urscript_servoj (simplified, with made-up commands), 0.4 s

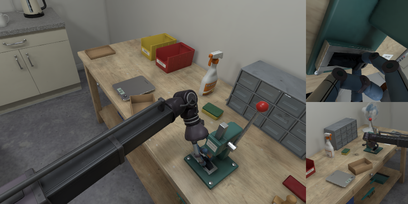R joints 81 169 187 -39 -95 97, 17 -788 46, -64 -1 -77, -77 -1 64, 28, tips 0 29 102, 16 9 150, -17 9 150. Torso joints 556. Camera -171 -391 673, 61 -44 -67, -56 -83 4
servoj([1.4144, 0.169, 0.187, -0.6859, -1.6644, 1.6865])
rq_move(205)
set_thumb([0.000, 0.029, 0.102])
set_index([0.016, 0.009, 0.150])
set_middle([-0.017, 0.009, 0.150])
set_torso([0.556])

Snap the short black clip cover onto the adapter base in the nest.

servoj([1.4143, 0.169, 0.187, -0.6846, -1.6643, 1.6865])
rq_move(192)
set_thumb([0.000, 0.029, 0.103])
set_index([0.021, 0.012, 0.150])
set_middle([-0.021, 0.012, 0.150])
